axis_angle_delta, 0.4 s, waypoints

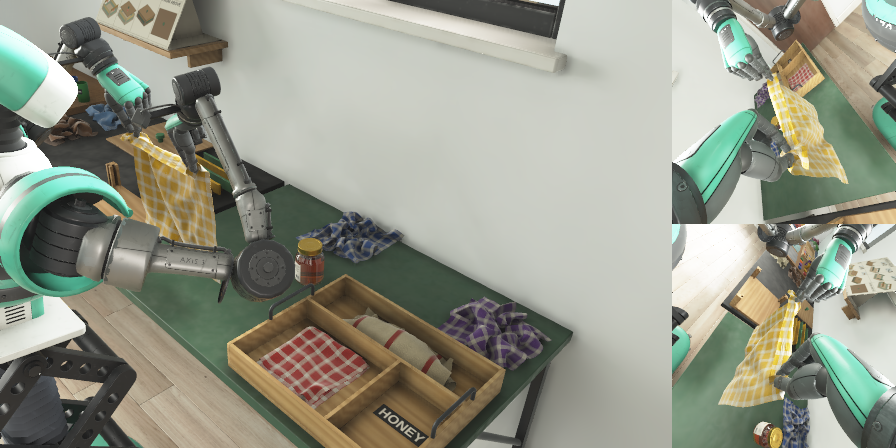R 353 -78 349, 19 -3 -98, 15 99 0, 0, tips 15 41 125, 17 53 126, 7 45 63, -10 43 56, -22 42 51. L 351 134 352, 19 3 -98, -14 99 0, 0, tips 16 -40 123, 17 -55 124, 7 -45 63, -10 -42 56, -22 -42 51. Base. Camera -236 -1032 888, 62 58 -52, 70 -71 5

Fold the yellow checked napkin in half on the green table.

right position: -3.5 0.0 -1.6; rotation: 0.14 0.93 0.34 5.6; thumb: 0.2 2.0 -0.8; index: 0.4 -2.1 -0.9; middle: 0.0 0.0 0.0; ring: 0.0 0.0 0.0; little: 0.0 0.0 0.0
left position: -3.5 0.0 -1.6; rotation: -0.15 0.93 -0.33 5.8; thumb: 0.1 -1.3 -0.5; index: 0.2 1.2 -0.5; middle: 0.0 0.0 0.0; ring: 0.0 0.0 0.0; little: 0.1 0.1 0.0
base: 0.0 0.0 0.0
